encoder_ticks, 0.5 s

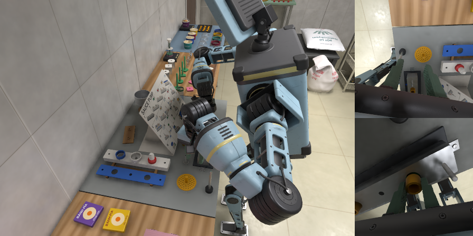R joints 91 22 -98 125 -102 82 119, 251 -34 78, -20 5 -98, -25 -97 0, 28. L joints 149 98 -108 140 103 -108 -60, 259 403 279, 0 0 -100, 97 -24 0, 39. Torso joints 467. Base. Camera 177 937 916, 20 -74 -64, -97 -23 -3
3081,2294,931,3472,891,2984,3401,28,3738,3168,817,3638,3224,822,1369,39,467,0,0,2048

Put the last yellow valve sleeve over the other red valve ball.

3069,2299,924,3467,875,2974,3393,18,3738,3168,817,3638,3223,822,1369,39,467,0,0,2048
